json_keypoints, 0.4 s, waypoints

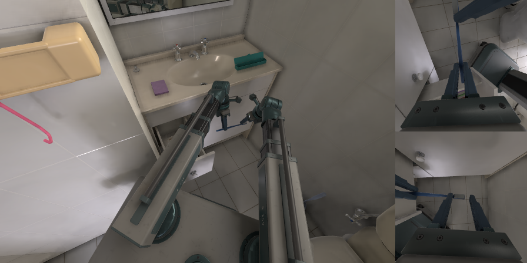R 633 -41 675, 33 24 -91, 60 -80 1, 42. L 562 62 663, -11 -24 -96, -77 -60 24, 10. Camera 29 25 1344, 55 20 -81, 34 -94 0
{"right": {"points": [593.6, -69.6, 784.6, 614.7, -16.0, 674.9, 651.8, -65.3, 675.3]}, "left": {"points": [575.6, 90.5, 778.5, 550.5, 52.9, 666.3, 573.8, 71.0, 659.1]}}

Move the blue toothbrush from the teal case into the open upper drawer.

{"right": {"points": [558.6, -137.6, 792.0, 595.6, -78.9, 689.4, 627.9, -131.5, 689.5]}, "left": {"points": [570.6, 115.4, 777.9, 550.3, 85.4, 663.1, 568.0, 94.9, 659.3]}}
